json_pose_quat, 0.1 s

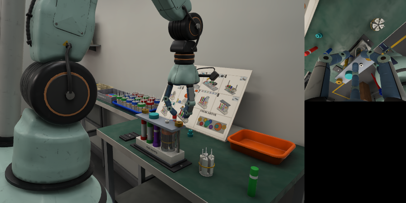R 328 -9 158, 2 1 -100, -99 -16 -2, 32, tips 0 -24 146, 21 12 146, -21 12 147. Base. Camera -169 -441 360, 63 73 -25, 76 -65 0
{"arm": {"position": [0.328, -0.009, 0.158], "rotation": [0.009, -0.762, 0.647, -0.003], "gripper": 0.032, "thumb": [0.000, -0.024, 0.146], "index": [0.021, 0.012, 0.146], "middle": [-0.021, 0.012, 0.147]}, "base": [0.000, 0.000, 0.000]}

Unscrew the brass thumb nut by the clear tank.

{"arm": {"position": [0.293, -0.028, 0.170], "rotation": [0.004, -0.745, 0.667, 0.001], "middle": [-0.021, 0.012, 0.146]}}
